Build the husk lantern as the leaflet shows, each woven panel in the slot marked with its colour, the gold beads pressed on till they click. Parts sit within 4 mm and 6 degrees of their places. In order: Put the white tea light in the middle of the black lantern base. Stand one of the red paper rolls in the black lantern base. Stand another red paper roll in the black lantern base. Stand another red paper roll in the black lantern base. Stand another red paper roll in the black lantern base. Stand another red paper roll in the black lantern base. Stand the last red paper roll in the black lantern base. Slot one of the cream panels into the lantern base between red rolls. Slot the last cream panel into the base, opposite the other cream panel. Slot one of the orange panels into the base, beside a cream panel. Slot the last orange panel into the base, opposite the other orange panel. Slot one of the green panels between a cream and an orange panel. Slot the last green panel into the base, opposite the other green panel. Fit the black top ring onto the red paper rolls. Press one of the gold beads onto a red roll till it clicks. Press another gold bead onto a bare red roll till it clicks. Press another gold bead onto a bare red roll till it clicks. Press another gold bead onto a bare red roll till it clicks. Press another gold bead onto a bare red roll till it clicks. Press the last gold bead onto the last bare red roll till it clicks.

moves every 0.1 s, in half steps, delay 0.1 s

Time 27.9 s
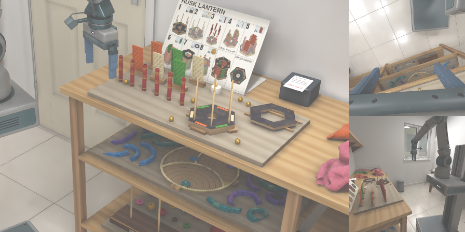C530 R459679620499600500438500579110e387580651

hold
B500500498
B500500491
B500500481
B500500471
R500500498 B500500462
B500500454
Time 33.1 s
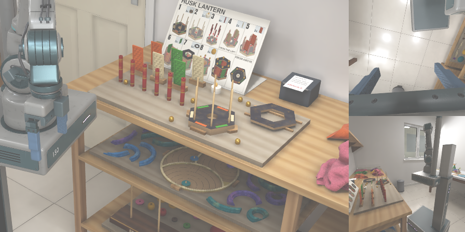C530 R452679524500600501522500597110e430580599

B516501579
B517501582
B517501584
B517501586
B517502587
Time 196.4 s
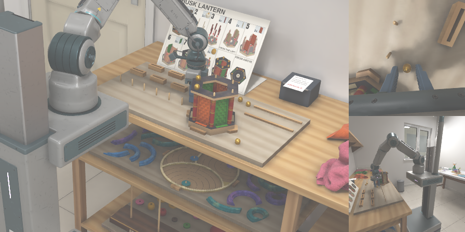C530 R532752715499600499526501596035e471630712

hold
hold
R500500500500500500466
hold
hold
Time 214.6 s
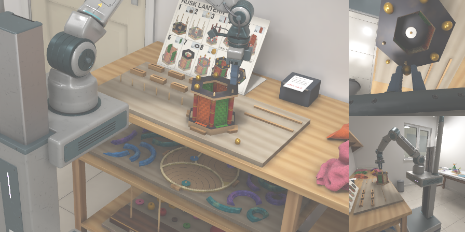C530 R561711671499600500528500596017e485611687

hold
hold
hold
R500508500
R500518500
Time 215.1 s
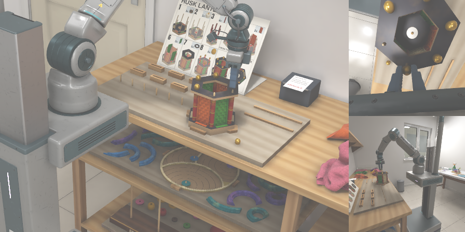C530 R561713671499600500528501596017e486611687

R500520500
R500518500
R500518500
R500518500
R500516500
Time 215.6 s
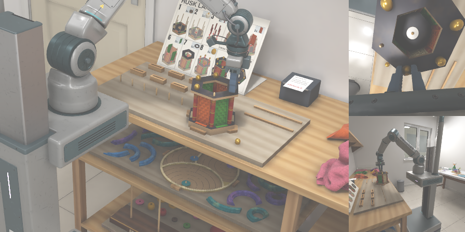C530 R561718671499600499528501596017e488613688

R500518500
R500518500
hold
R500510500
R500504500
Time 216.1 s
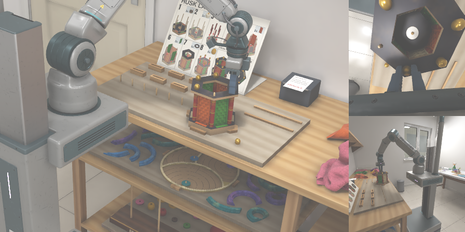C530 R561718671500600500528500596017e488613688

hold
hold
R500504500500500500517
hold
hold
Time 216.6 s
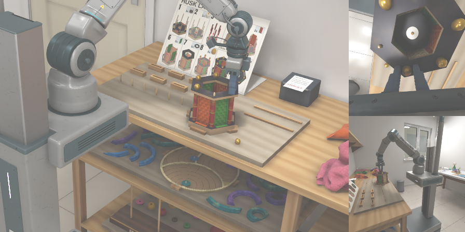C530 R561719671499600500528500596034e488613688

hold
R500492500e496502506
R500478500
R502468494500498500500
R503462478500492500500
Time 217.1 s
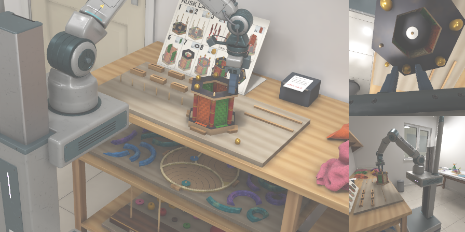C530 R561715671500600500528500596034e487612688

R511474456500484500500
R518494435500476500500
R520522425500472500500
R518548429500472500500
R512566446500478500500
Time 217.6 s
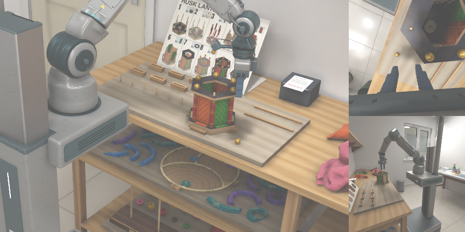C530 R565717655500600500506500600034e494611678

R509576464500486500500
R505578478500492500500e542542499
R504576486500494500500e536542503
R502572492
R502568494
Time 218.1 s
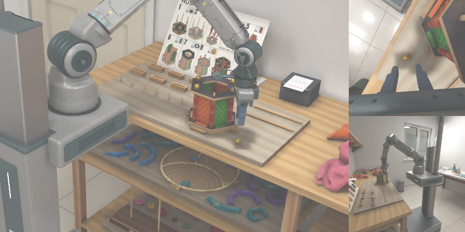C530 R566737649499600500498500600034e505621676

R500560498
R500546500
R500526500
R500510500
hold
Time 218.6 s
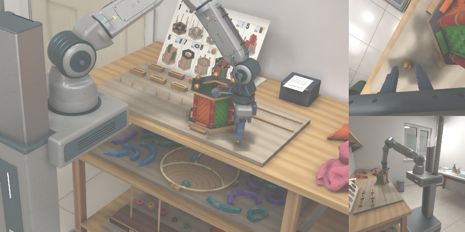C530 R566747648499600500498500600034e510627675

hold
R500510500
R498522500
R500526500
R500524500
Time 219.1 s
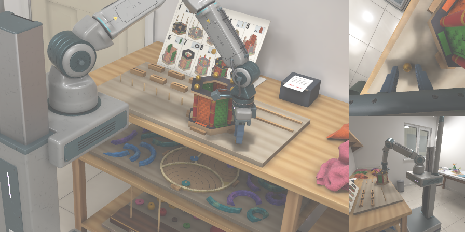C530 R566751648499600500498500600034e511629675

R500514502
hold
R500500500
R500500500498498500466
hold
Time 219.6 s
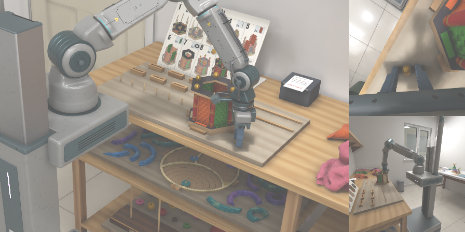C530 R566753648499600499497500600017e512631675

R500500500500500500500
hold
hold
hold
R498486500
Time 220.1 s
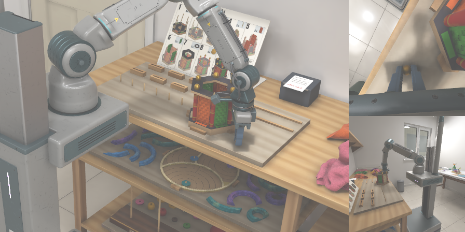C530 R566753648499600500498500600017e512631675

R498470500
R500442500
R498418502e464454505
R496400502e456446507
R492394504e452442504
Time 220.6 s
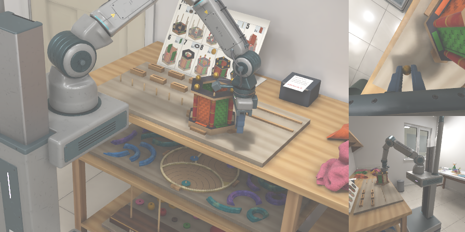C530 R566736649500600500497500600017e504620676

R488396508e448444500
R482408513e448450500
R475434519e452460506
R463458527
R447470542
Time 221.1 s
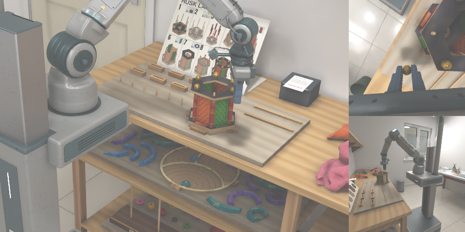C530 R559714654500600500498500600017e490607677

R434472550
R434482548
R447492540
R469506525
R488516510
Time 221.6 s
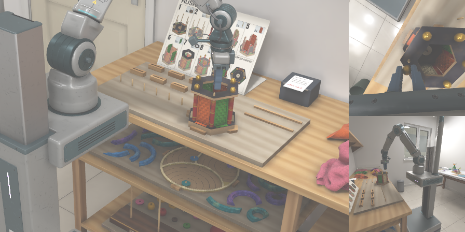C530 R546711664500600499497501600017e477600679

R498514502
hold
hold
R500508500
R502516500
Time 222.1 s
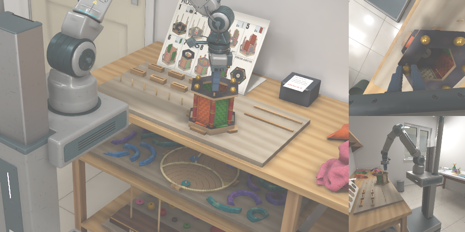C530 R545713664499600499497501600017e478600680

R502520500
R500518500e508510510
R498518500
R500516500
R500516500
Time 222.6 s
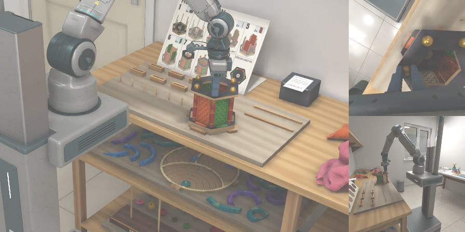C530 R545718664499600500498500600017e480603682

R500518500
R500520500
R500516500
R500510500
R500502500
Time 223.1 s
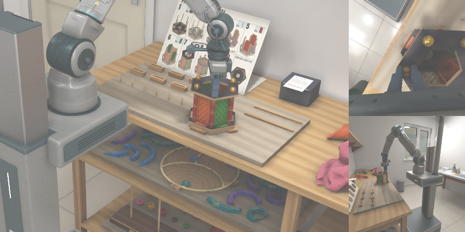C530 R545718664500600500498500600017e481603681

hold
hold
R500500500
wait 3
R500500500500500500518
hold
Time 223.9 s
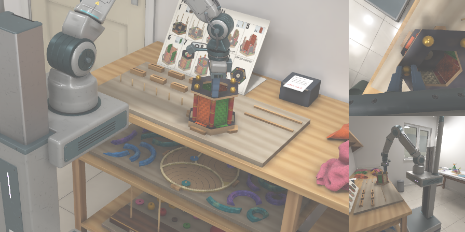C530 R545718664499600500498500600033e480603681

hold
hold
hold
R500490500
R500476500
R496452498
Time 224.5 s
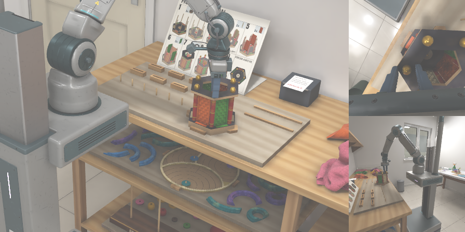C530 R545716664500600499497501600035e479602681

R490430498
R474418493
R456418487
R433428480
R419444477e414448435
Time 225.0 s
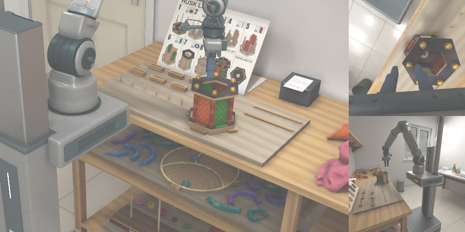C530 R534694661500600500498500600035e462589671

R413462475e417454423
R415474477500500502500e427460402
R433484480e449470402
R455492485
R480498495
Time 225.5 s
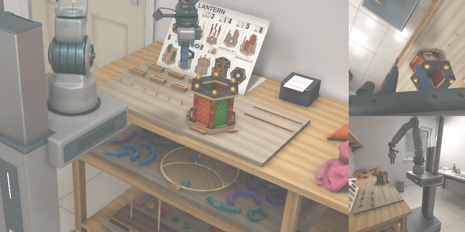C530 R517689657500600500497500600035e446580646

hold
hold
hold
hold
hold
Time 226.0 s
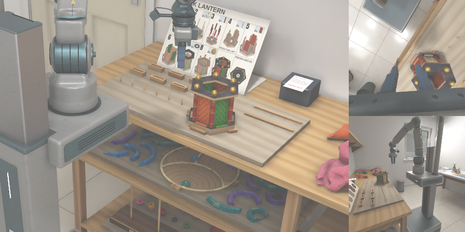C530 R516689656499600500497500600035e446579645

hold
hold
hold
hold
hold
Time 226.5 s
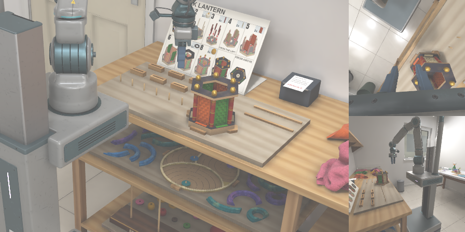C530 R516689656499600500497500600035e446579645

done
